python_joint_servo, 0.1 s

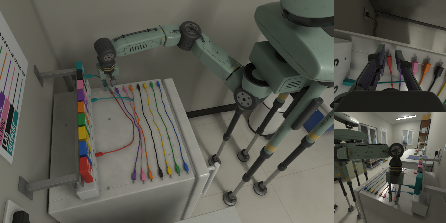R joints 62 107 -91 77 91 -94 93, 788 -287 36, 5 -26 -97, -98 -20 0, 22. Torso joints 576. Base. Camera 761 526 821, -20 -59 -78, -96 26 5
arm.servo_j([1.079, 1.860, -1.589, 1.346, 1.592, -1.635, 1.624])
arm.gripper.move(0.022)
torso.move(0.576)
base.move(0.000, 0.000, 0.000)

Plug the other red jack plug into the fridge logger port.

arm.servo_j([1.086, 1.863, -1.596, 1.411, 1.607, -1.612, 1.641])
